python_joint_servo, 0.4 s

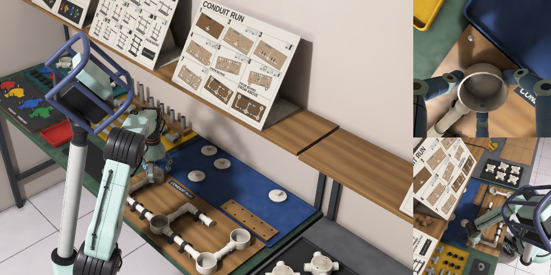R joints -59 8 100 -13 65 122, 273 371 36, 0 0 -100, 54 -84 0, 58, tips 0 -35 146, 32 20 146, -33 19 146. Torso joints 17. Base. Camera -88 -1115 1294, 29 76 -58, 93 -36 0
arm.servo_j([-1.033, 0.146, 1.749, -0.234, 1.130, 2.121])
arm.gripper.move(0.058)
arm.move_thumb(0.000, -0.035, 0.146)
arm.move_index(0.032, 0.020, 0.146)
arm.move_middle(-0.033, 0.019, 0.146)
torso.move(0.017)
base.move(0.000, 0.000, 0.000)

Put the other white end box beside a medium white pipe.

arm.servo_j([-1.033, 0.146, 1.748, -0.234, 1.132, 2.120])
arm.gripper.move(0.074)
arm.move_thumb(0.000, -0.046, 0.146)
arm.move_index(0.040, 0.024, 0.147)
arm.move_middle(-0.041, 0.024, 0.147)
